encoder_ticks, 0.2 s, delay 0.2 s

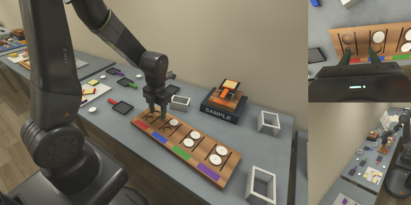R joints 4 28 113 0 40 3, 403 -90 71, 0 0 -100, -11 -99 0, 54. Torso joints 500. Base. Camera 26 -385 512, 60 50 -62, 60 -80 -5
2093,2364,3328,2043,2500,2079,54,500,0,0,2048

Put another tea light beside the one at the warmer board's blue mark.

1893,2320,3408,2048,2465,2276,54,500,0,0,2048
